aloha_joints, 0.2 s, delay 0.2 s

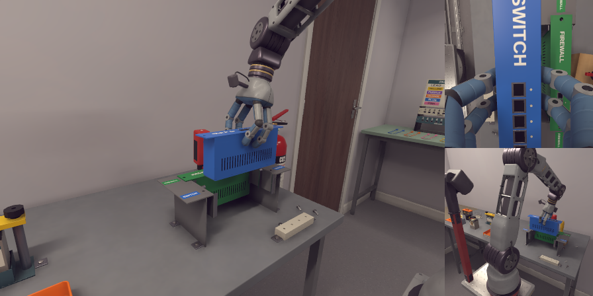R joints 9 12 110 19 62 -18, 756 0 238, -1 29 -96, 100 0 -1, 36, tips 18 -26 146, 18 26 146, -18 26 146, -18 -26 146. Torso joints 379. Base. Camera 336 412 377, 74 -61 -27, -63 -78 3
[0.157, 0.217, 1.915, 0.331, 1.088, -0.318, 0.28, 0.018, -0.026, 0.146, 0.018, 0.026, 0.146, -0.018, 0.026, 0.146, -0.018, -0.026, 0.146, 0.379, 0.000, 0.000, 0.000]

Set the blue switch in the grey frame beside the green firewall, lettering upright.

[0.155, 0.233, 1.948, 0.343, 1.036, -0.347, 0.16, 0.018, -0.002, 0.136, 0.018, -0.009, 0.131, -0.018, -0.007, 0.132, -0.018, 0.008, 0.131, 0.379, 0.000, 0.000, 0.000]
